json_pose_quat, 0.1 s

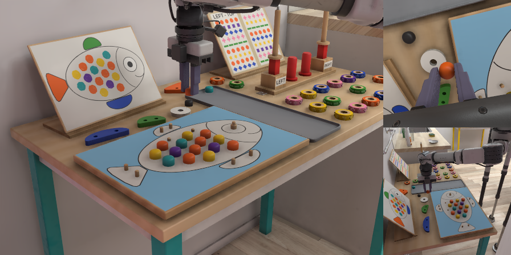R 739 -115 846, 1 0 -100, -94 34 -1, 23. Base. Camera 254 837 1200, 41 -82 -40, -89 -45 -1
{"arm": {"position": [0.739, -0.115, 0.846], "rotation": [0.004, -0.574, 0.819, -0.005], "gripper": 0.023}, "base": [0.000, 0.000, 0.000]}

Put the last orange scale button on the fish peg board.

{"arm": {"position": [0.725, -0.053, 0.846], "rotation": [0.003, -0.574, 0.819, -0.002], "gripper": 0.000}}
